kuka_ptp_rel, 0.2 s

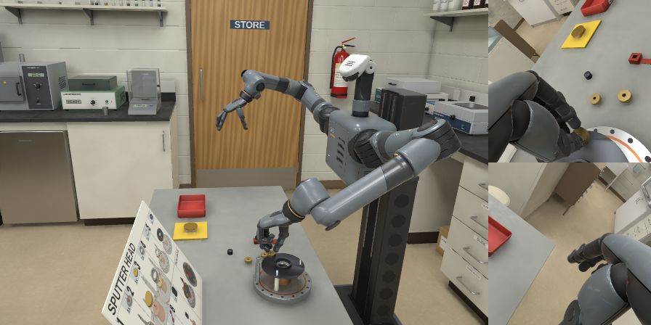R joints 72 101 -50 111 -88 71 -147, 521 -273 291, 1 -1 -100, 100 0 1, 96, tips 17 -13 122, 29 106 123, 6 107 125, -18 107 121. L joints 57 121 -89 109 -32 33 114, 452 425 104, 1 0 -100, -85 53 -1, 5, tips 17 -36 123, 24 -58 125, 6 -58 125, -13 -40 67. Torso joints 557. Base. Camera 636 1342 681, -10 -94 -33, -99 10 2

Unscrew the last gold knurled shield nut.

R: PTP_REL {A1 -0.04, A2 -0.04, A3 -0.04, A4 -0.10, A5 0.00, A6 -0.05, A7 -0.08}
L: PTP_REL {A1 1.54, A2 -7.30, A3 0.66, A4 -10.48, A5 2.90, A6 18.26, A7 -21.57}
L: GRIP(5.4)
